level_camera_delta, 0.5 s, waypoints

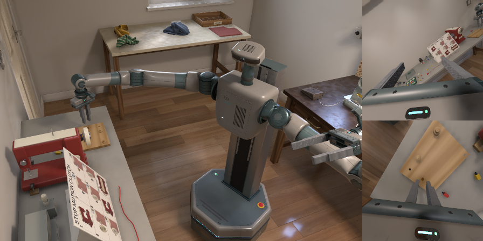R -530 1068 1443, 0 100 0, -62 0 -79, 24. L 412 636 713, -96 22 -18, -8 40 91, 128. Base. Camera 1149, 2 59 81, 100 -3 0

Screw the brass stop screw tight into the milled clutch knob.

R500549500500500500500 L500500500
